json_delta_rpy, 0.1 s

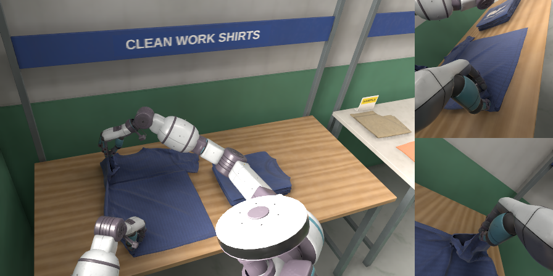R 971 -261 177, 22 17 -96, 76 59 28, 0, tips 20 47 153, 29 62 155, 6 62 153. L 636 -29 25, 0 0 -100, -13 99 0, 30, tips 21 -33 153, 29 -83 154, 6 -83 155. Base. Camera 49 607 1262, 34 -70 -62, -87 -49 8

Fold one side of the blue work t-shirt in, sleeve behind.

{"left": {"grip": 0.18, "middle": {"middle_x": 0.0, "middle_y": 2.8, "middle_z": 0.0}}}
